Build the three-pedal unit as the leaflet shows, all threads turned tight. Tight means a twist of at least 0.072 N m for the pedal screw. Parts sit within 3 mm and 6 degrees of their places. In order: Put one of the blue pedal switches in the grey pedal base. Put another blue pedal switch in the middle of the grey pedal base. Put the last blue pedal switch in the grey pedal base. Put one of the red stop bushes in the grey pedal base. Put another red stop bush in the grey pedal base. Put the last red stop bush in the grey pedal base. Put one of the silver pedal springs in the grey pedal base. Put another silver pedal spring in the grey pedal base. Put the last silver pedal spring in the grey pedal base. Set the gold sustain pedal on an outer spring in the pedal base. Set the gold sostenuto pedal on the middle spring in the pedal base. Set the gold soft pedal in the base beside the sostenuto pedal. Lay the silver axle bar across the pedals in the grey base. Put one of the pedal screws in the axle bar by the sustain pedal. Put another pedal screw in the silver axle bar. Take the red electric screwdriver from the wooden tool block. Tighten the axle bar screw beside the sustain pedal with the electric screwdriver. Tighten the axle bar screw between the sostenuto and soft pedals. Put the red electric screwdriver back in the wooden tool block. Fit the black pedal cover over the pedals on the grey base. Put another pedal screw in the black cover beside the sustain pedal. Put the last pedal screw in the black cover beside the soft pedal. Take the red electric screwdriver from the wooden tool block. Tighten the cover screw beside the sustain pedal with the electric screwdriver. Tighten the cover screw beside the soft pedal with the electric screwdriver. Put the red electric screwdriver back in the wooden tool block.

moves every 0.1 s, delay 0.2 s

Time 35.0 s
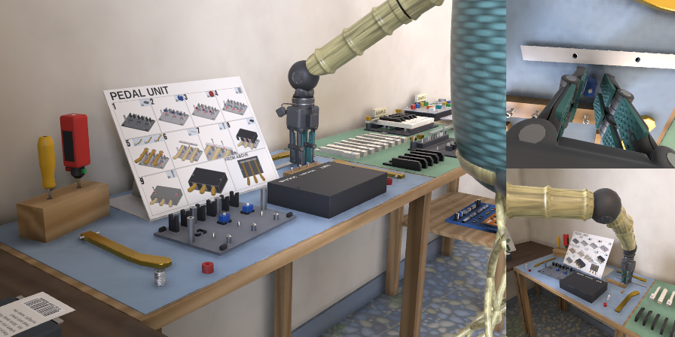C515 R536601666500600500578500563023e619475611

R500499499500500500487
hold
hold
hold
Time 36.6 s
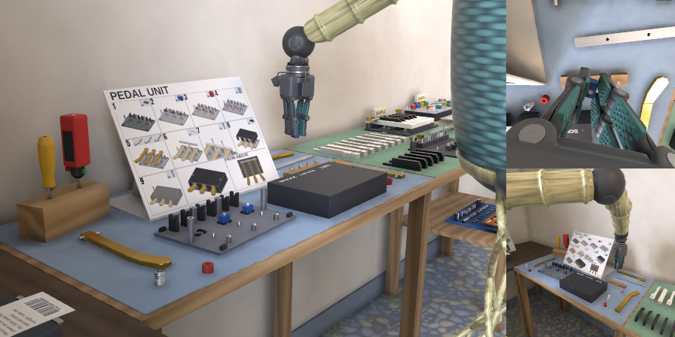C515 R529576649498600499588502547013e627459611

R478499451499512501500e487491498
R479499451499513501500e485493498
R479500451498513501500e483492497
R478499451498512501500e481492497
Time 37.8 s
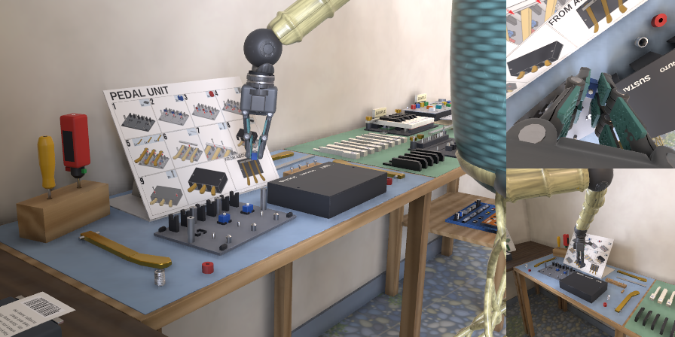C515 R502577588493600497600507494013e602448606

R479500452499512502500e467496488
R478500452499512501500e465495486
R479500451499513501500e464496484
R479499451500513502500e464499483
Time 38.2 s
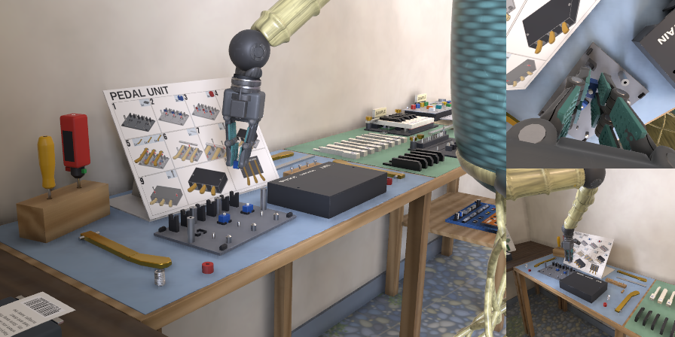C515 R492576565489599498596510473013e588445601

R479499451500512502500e464499482
R479501452499512501500e463501480
R480505454499513501500e464503479
R483513461500512502500e467510481
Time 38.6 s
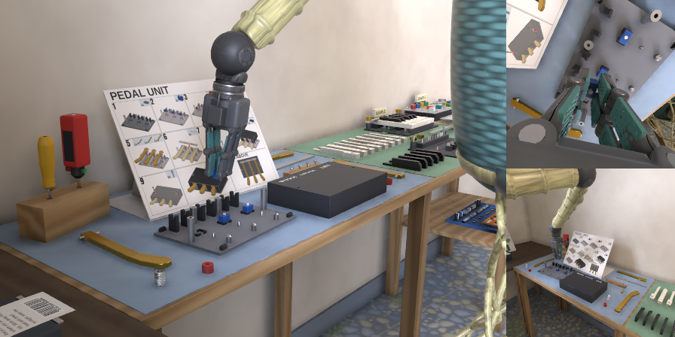C515 R482576544487599500589511455013e571444594

R487520470500510502500e473516485
R492522483
R497522492
R499521497500501500500
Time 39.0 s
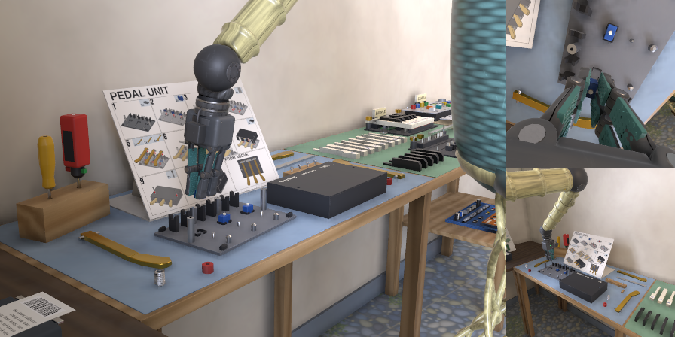C515 R475583528486599502580513441013e557448586

R500521499500501500500e495516499
R500518500e497515500
R500514500e498511500
R501508500
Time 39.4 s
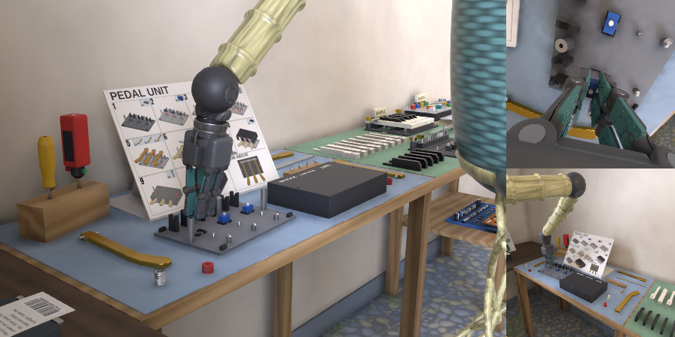C515 R475592527486599502579513440013e552455583

hold
hold
hold
hold
R499502499
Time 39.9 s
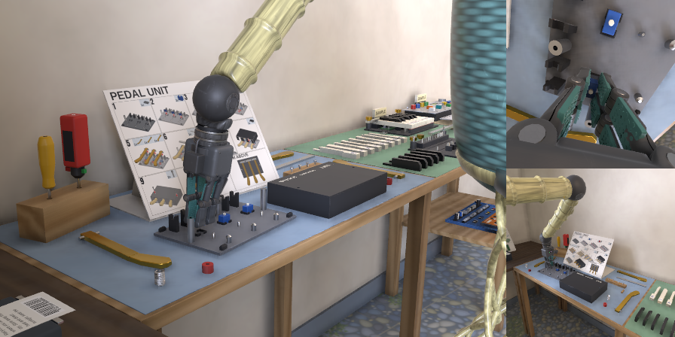C515 R475595527485599502579513440013e552458583

R499503499
R499504499
R500504500
R500505500
R500504500
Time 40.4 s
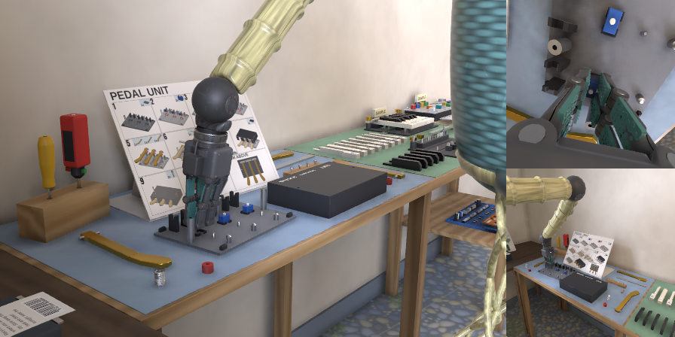C515 R474596527485599502579513440013e551459583

R501503500
hold
R501500500500500497500
R500500500499500495500
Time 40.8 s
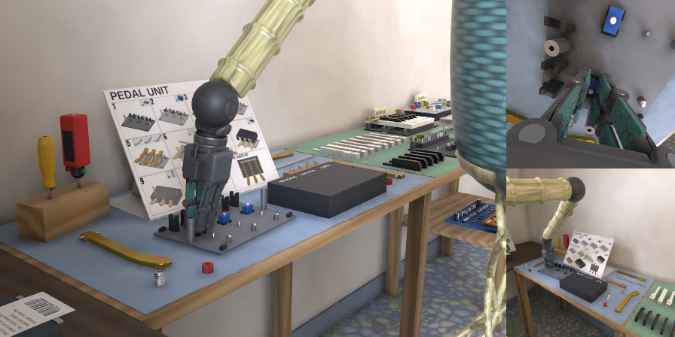C515 R475598527485599502579513440013e551460583

R499501500500500493500
R498501500500500493500
R498501500500500494500
R499501500499500495500
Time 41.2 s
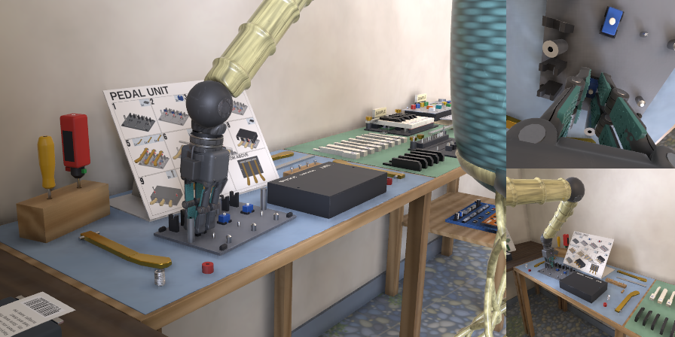C515 R475598527490600501580508440013e549460581

R499501500
R499502500500500499500
hold
hold
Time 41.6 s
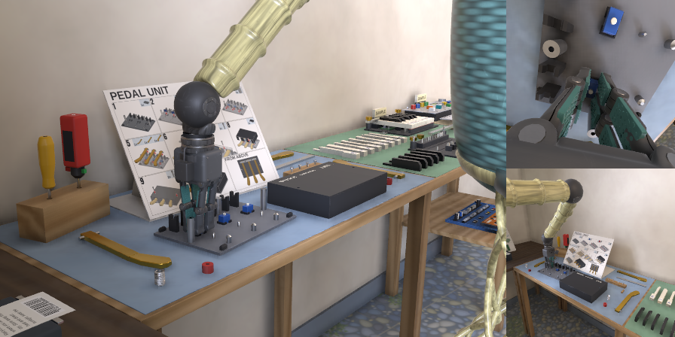C515 R474599527499600500580501440013e547462580

R500500500500500500510
hold
hold
hold
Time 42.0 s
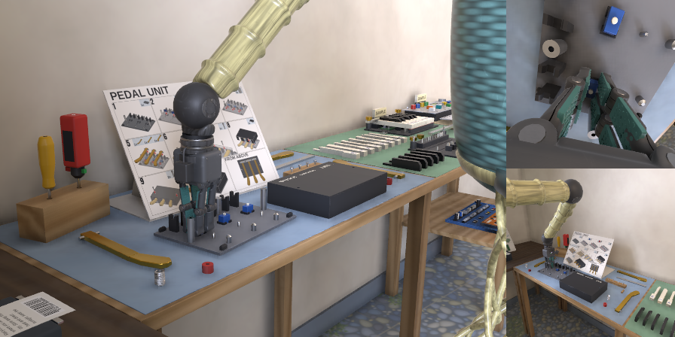C515 R474599527500600500580501440014e547462580

R500499499
R500494499
R500486499
R500474497e506483503
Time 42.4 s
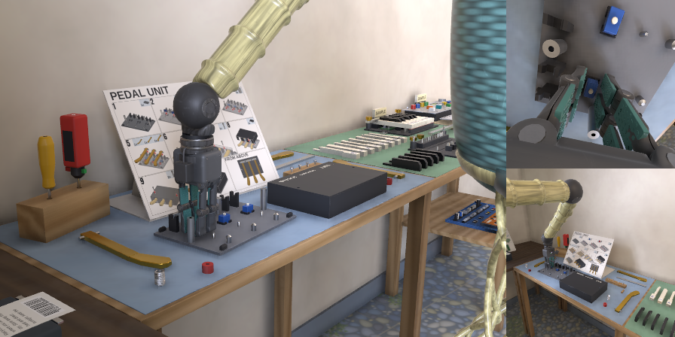C515 R474599527500600500580501440024e547462580

R502467491500500500508e507478503
R505475475e497483495
R508488458500499499514e486489486
R509497449e480495481
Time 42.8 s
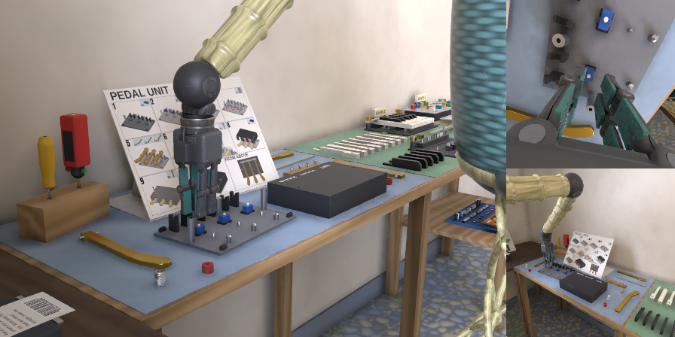C515 R474588524499600500580501440030e549455580

R509499449500500500506e479499480
R510500449e478500478
R511502451499500500503e478503477
R508508459e481508480
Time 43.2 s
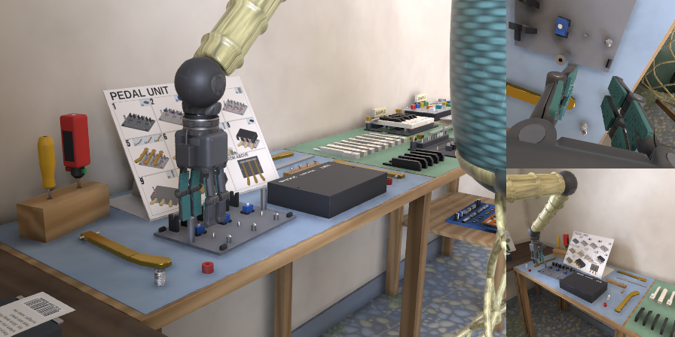C515 R478586503500600501580501441044e541452573

R505515470e483513482
R503517485e489515489
R501515496
hold
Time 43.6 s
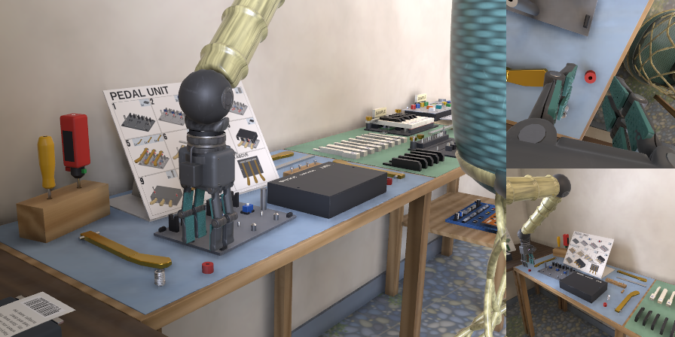C515 R481591487500600500580500441048e532455564

R501502500
R500500500
hold
R500500500
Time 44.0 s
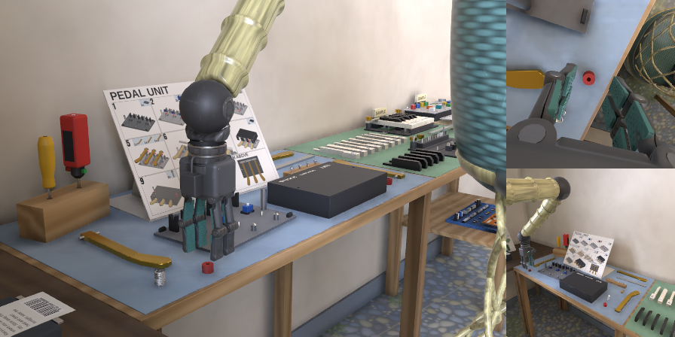C515 R482594487500600500580500441048e531458563

hold
R500502500500500499493
R499506501
R499511502500500500485
R498515502
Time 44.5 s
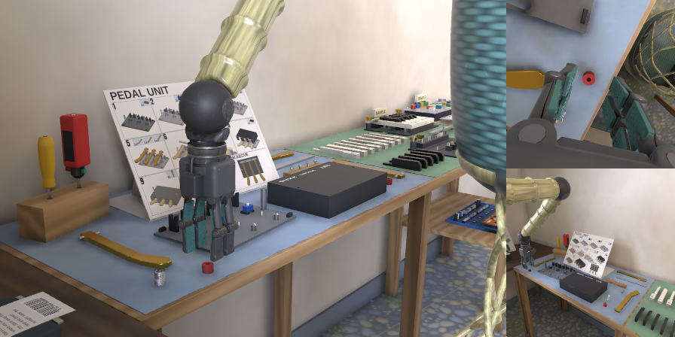C515 R481594487500600500580500441047e531458563

R499514501500500500497e499512500
R500511500e500511501
R500508500
hold
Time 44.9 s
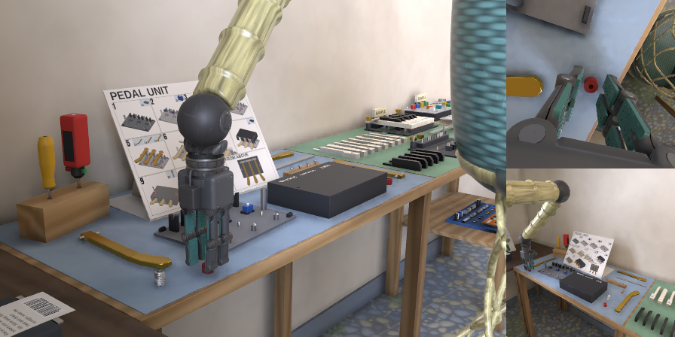C515 R481600487500600500581499441029e530462562

hold
R500499500500500500484
hold
hold
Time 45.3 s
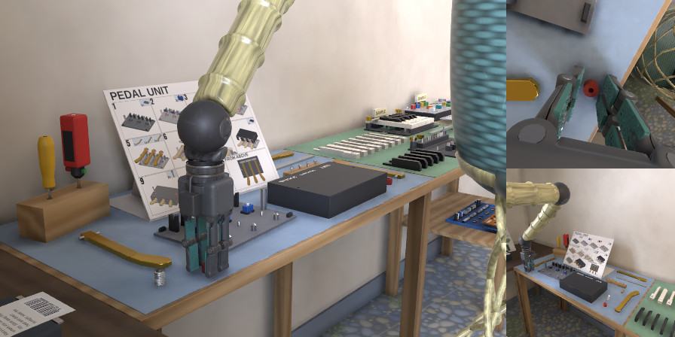C515 R481602487500600500581499441029e530464562

R500500500
R500499500
R500495500500500500496
R500488500
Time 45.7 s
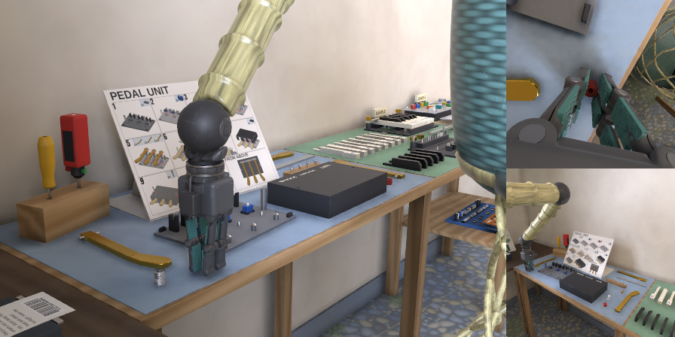C515 R481602487501600500581499441016e530464562

R500476500
R500466503e509475508
R500465514e515476514
R501472528501500500500e520478519
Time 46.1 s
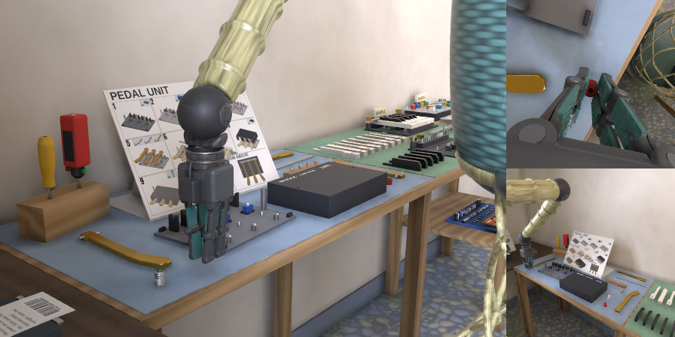C515 R481594488500600500580500441015e531459563

R501484540e524487524
R500495546
R501501548
R501501547e524500522
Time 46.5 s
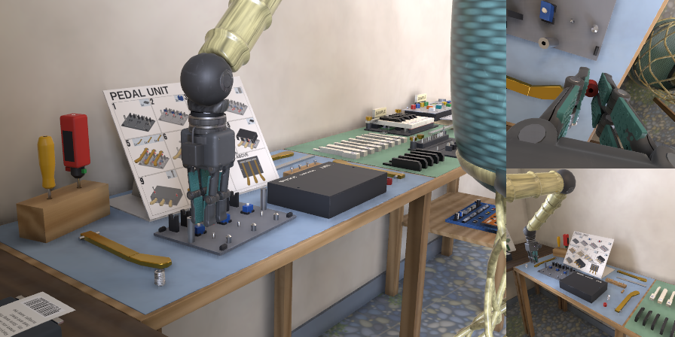C515 R481584501500600500580500441015e539450571

R500505537
R500511526
R500516513
R500518504
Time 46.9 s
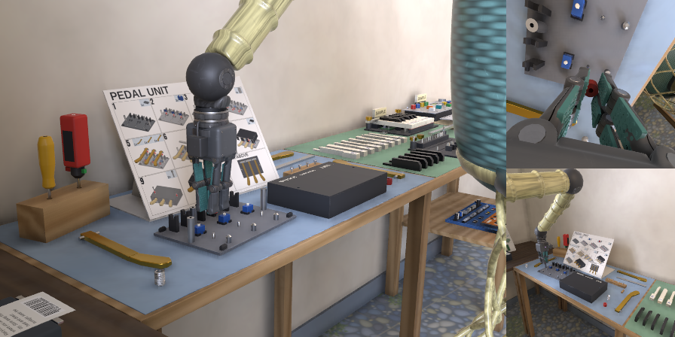C515 R482586519500600500580500441015e549450580

R500517499e497511499
R500512499e497512499
R500507500
hold
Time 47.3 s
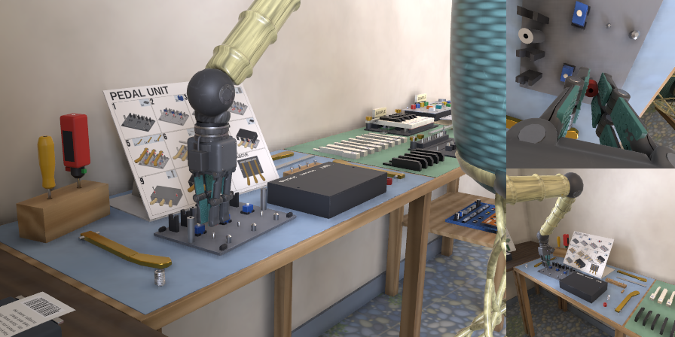C515 R482593521500600501581500441015e549455580

hold
hold
hold
R500502500
R500504499
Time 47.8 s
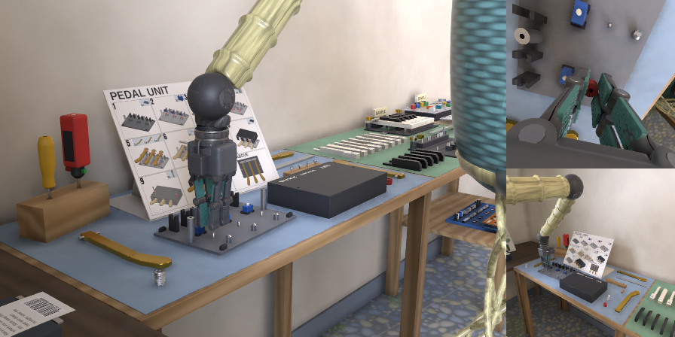C515 R481594521500600501580500441015e548456580

R500505499
R500505500
R501505500
R501505500
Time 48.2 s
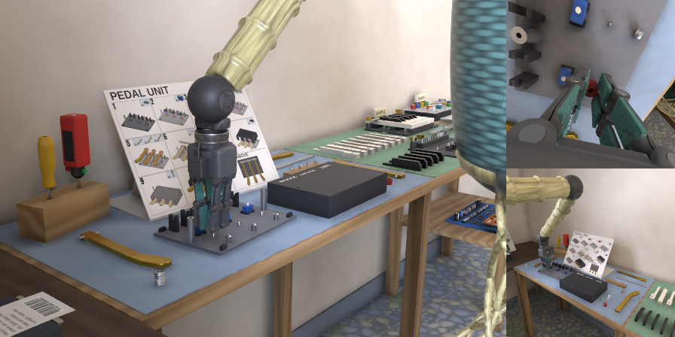C515 R481596521500600501580500441015e548457580

R500505500
R500505500
R500505500
R500504500
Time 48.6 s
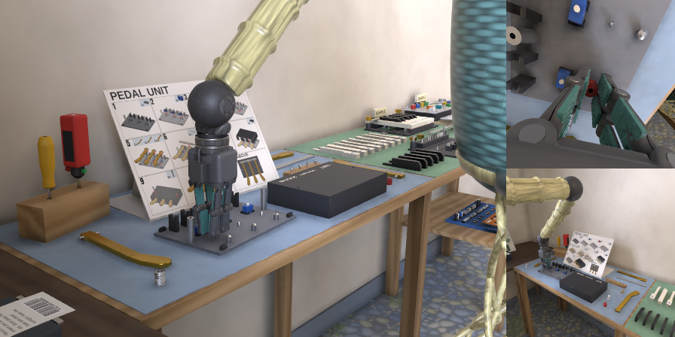C515 R482598521500600501580500441015e547459580

hold
hold
hold
R500500500500500500510
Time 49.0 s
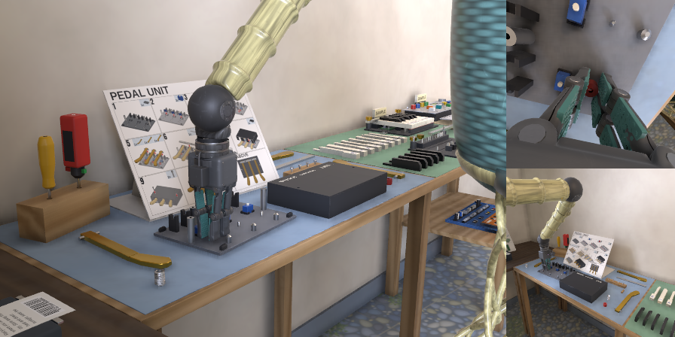C515 R482600521500600501580500441015e547460579

hold
hold
R500500499
R500497499
R500490500
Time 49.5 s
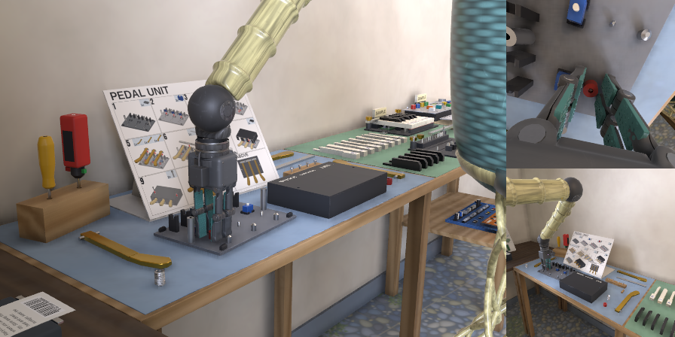C515 R482600522500600501580500441026e547460579

R501479501e507486504
R504467503e512479507
R513468512500500500503e521475513
R526481524e530481520
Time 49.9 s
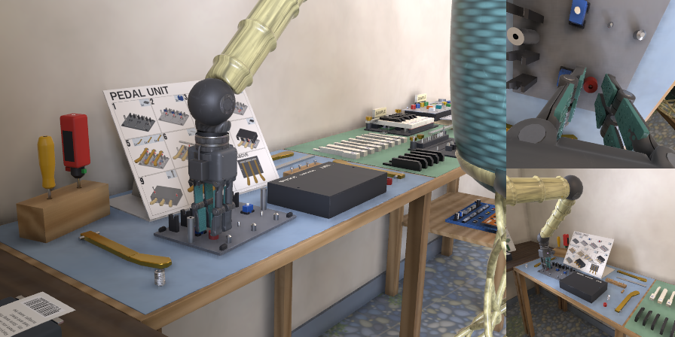C515 R482595522500600501580500441025e548457580

R536494533e536489524
R538499538e540490525
R538501537500500500503e540494523
R539500536e542494522
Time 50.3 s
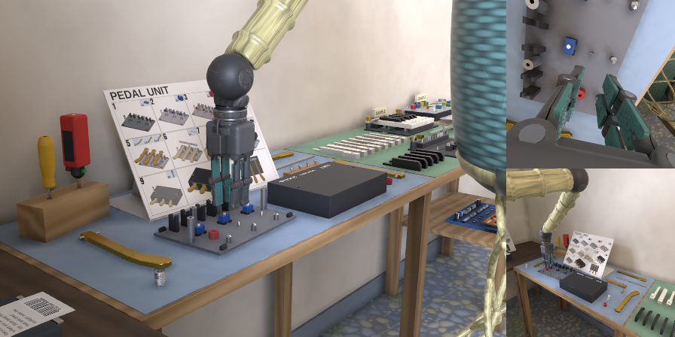C515 R492586531500600501580501441028e560448588

R538499535e542493520
R539500536e541495517
R538500537500500499503e544495517
R538500536e545496515
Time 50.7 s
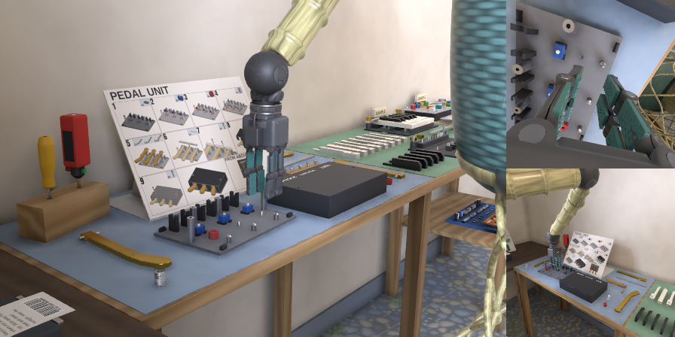C515 R509586547499600500580501441032e579445598

R538500536e545496513
R538500536e547496512
R538499536501500500504e546497509
R538500536e549497508
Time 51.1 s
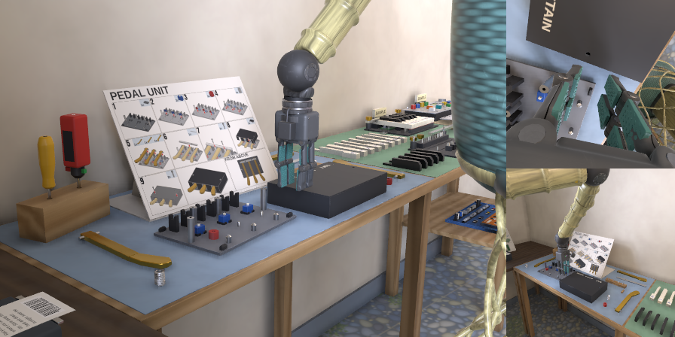C515 R526586563500600500580500441035e599443605

R538499536e549498506
R538500536500500499500e547499504
R538500536500500499503e547500502
R538500536e548501500
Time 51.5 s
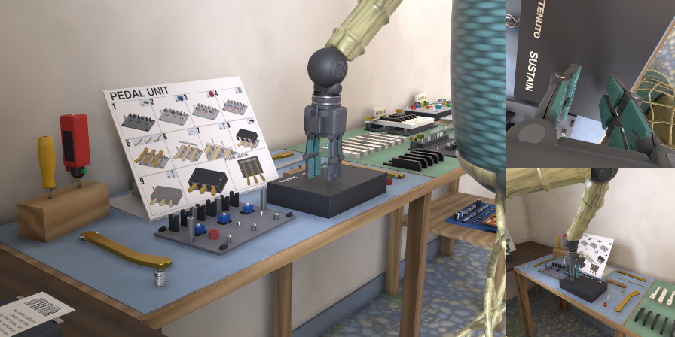C515 R543586579499600500580501441039e621442608

R538499536e547502498
R538499536e548503497
R538500536501500499504e546504495
R538500536e543505494
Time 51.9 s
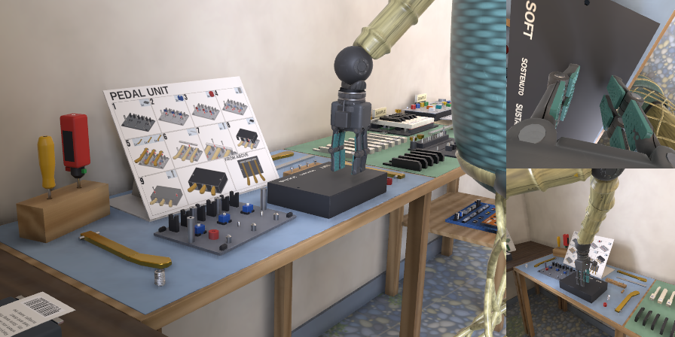C515 R557586593500600500580500441042e643443608

R538499536500500500500e545507492
R538499536e542509491
R535505531500500499503e534511492
R527512526e519511496
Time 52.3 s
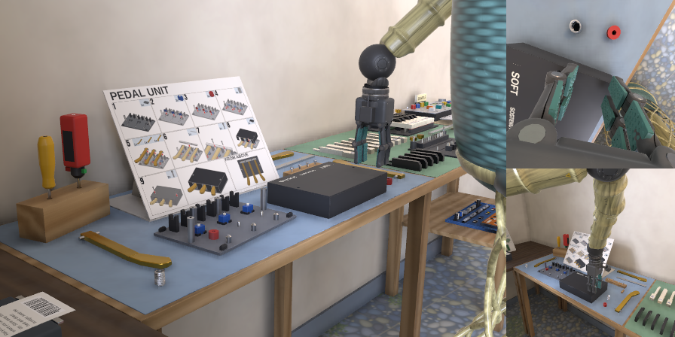C515 R576586611499600500581500441046e664445606

R516516517
R506516507
R501511500
R499504498
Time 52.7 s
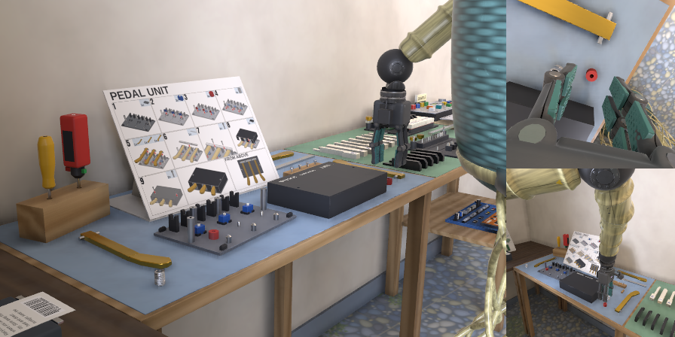C515 R589591622500600499581500441049e674450603

hold
hold
hold
hold
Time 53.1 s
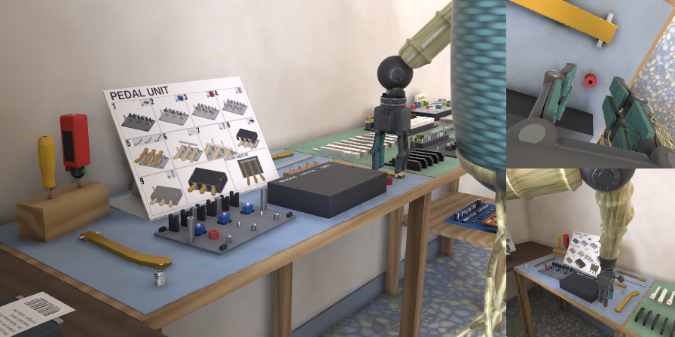C515 R589594622500600500581500441049e671450604

hold
R499499499
hold
hold
hold
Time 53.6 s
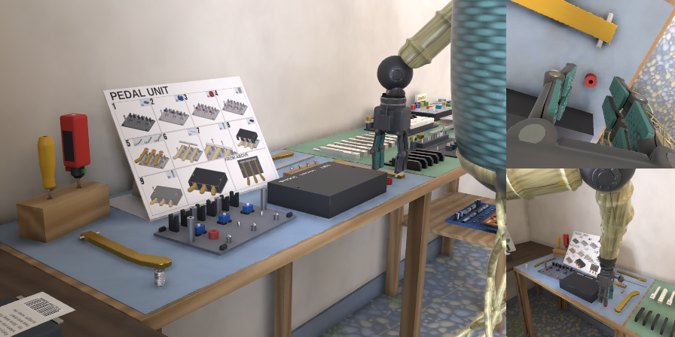C515 R589594622500600500581500441049e671450604

R500504499500500500492
R499509498500500500484
R499513498
R499514499
R500513499501500500497e493507503
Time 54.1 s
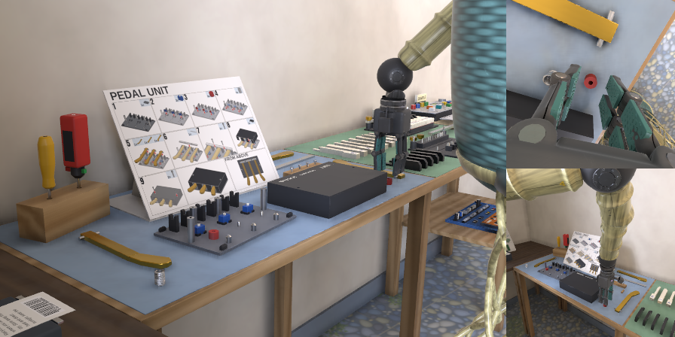C515 R589595622500600500581500441039e669451605

R500509499
R500504500
hold
hold
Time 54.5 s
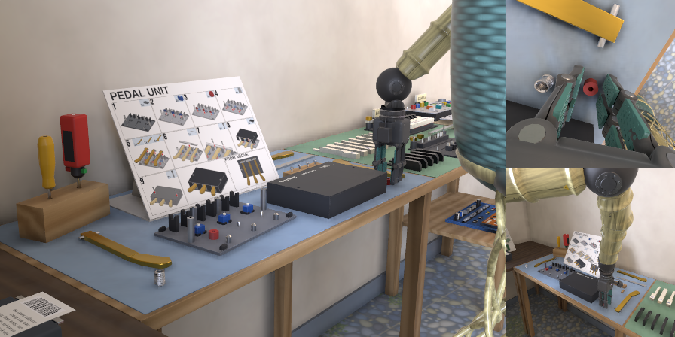C515 R589601622501600500581500441030e666453606

R500500499500500501483
R500500499
hold
hold
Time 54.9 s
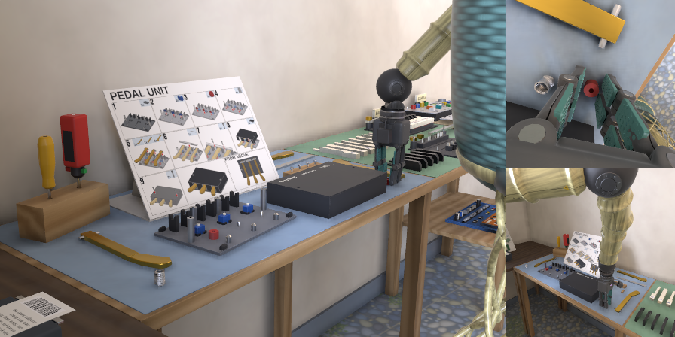C515 R589602622500600500581500441026e666453606

R499498499
R500493499500500499497
R500486499500500499497
R499473499500500500497
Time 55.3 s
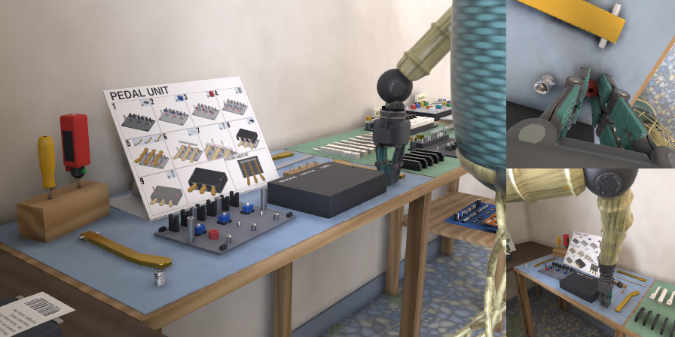C515 R589602622500600500581501441015e666453606

R496463497e523490491
R486465488
R474473478
R464485472e468486507
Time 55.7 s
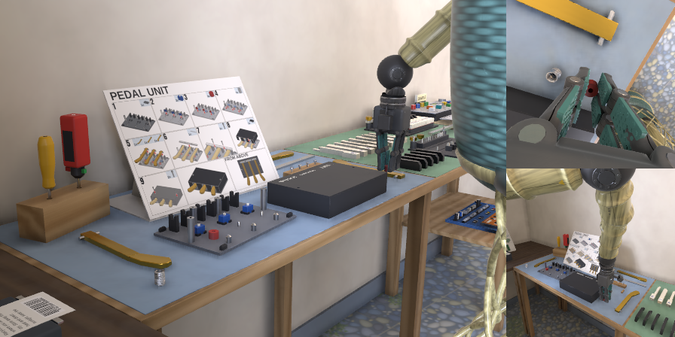C515 R588591621500600500580500441015e673450604

R460496467e459488509
R459500465e453491509
R460500465e451493507
R460499466e451494505
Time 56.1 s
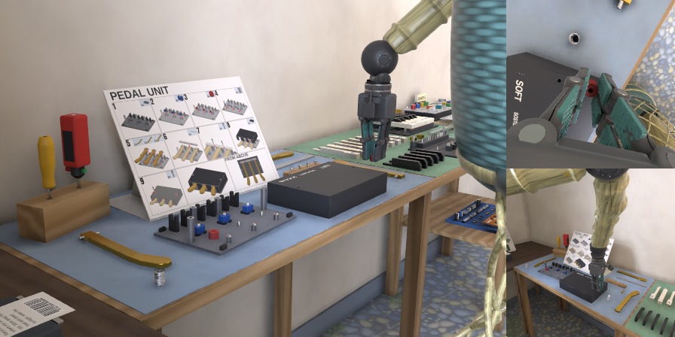C515 R574584610500600500581500441015e661444606

R459500466e452496504
R459500466e451498502
R459500466e451497500
R460499466e452500498
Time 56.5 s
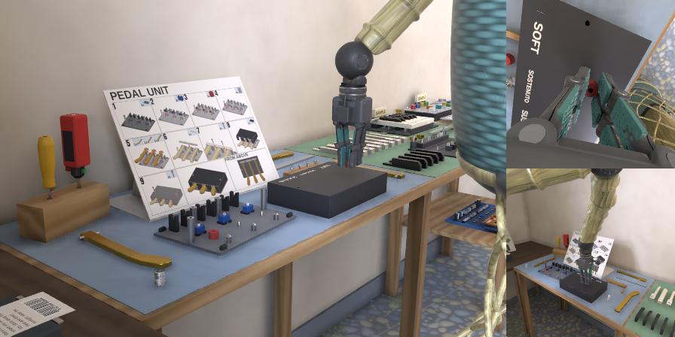C515 R557584595501600501580500441015e640441608

R460499466e454501497
R460500466e453502495
R459500467e453502493
R460499466e454502491
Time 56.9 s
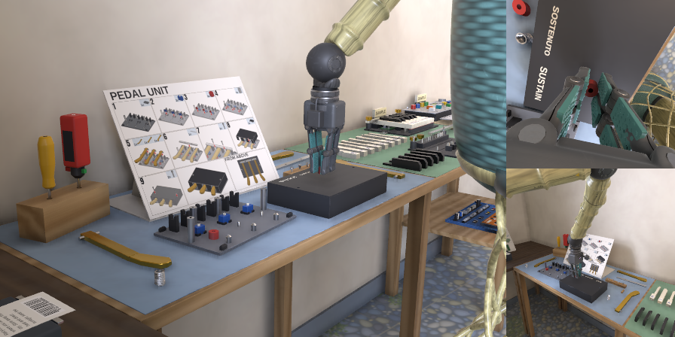C515 R539584581501600501580500441015e618440608

R460499466e455501489
R460500466e456504488
R461500468e457505486
R467504472e462508487
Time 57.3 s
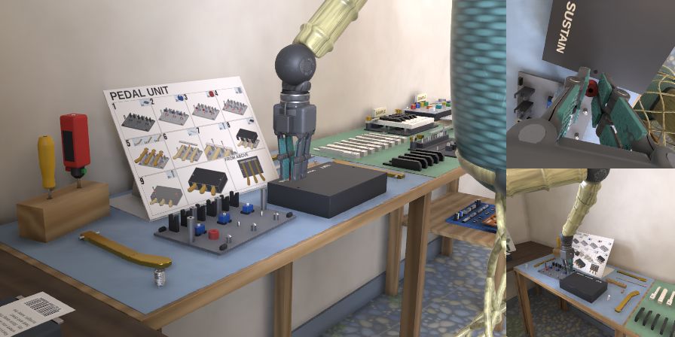C515 R523584568501600501581500441015e596441603

R475509479e469510489
R486514489e481512494
R496519496e490513498
R500518500e493513499
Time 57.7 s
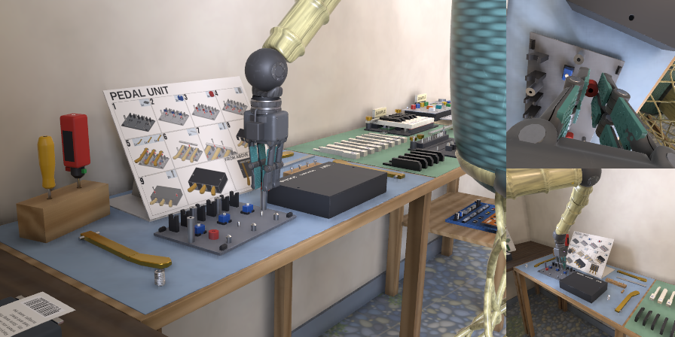C515 R507585555501600501580500441015e580444598

R501514500e496510500
R500507500e498506500
Re500501500
hold
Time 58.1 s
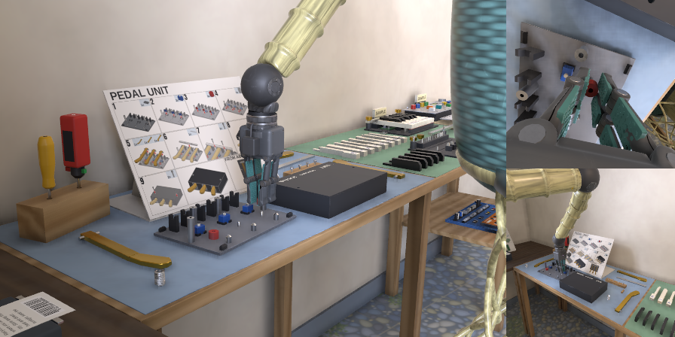C515 R505593553500600500581500441015e576449597

hold
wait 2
R500500500
R501500500
hold
